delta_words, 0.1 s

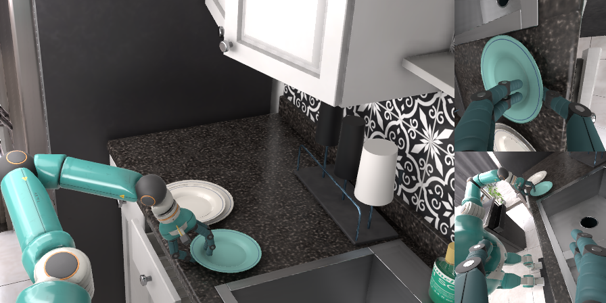R 182 858 845, -46 53 72, 87 42 25, 126, tips 0 -75 146, 12 74 147, -12 74 147. L -30 1058 1351, 48 86 15, -82 50 -27, 24, tips 0 21 145, 12 -20 146, -12 -20 146. Camera 1088, 2 49 87, 100 -4 0

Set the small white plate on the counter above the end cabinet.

R right 0 L left 8 up 5 near 3 tipnear 1 tipleft 5 open 14t500506500i500493500m500492500
